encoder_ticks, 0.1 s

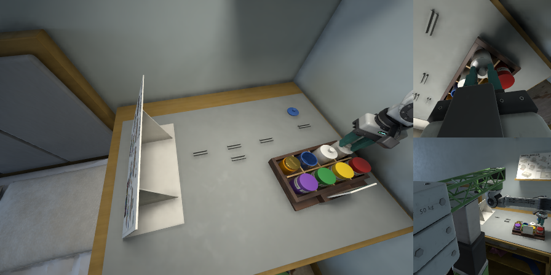R joints 98 94 -110 117 85 -70 60, 639 -367 108, 0 0 -100, -66 -75 0, 26. Torso joints 432. Base. Head -12 58. Camera 510 181 539, 52 -11 -85, -21 -98 0
3161,3122,793,3378,3011,1253,2734,26,432,0,0,2048,1912,2708

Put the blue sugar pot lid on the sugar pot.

3158,3140,814,3380,3038,1242,2733,26,432,0,0,2048,1912,2707
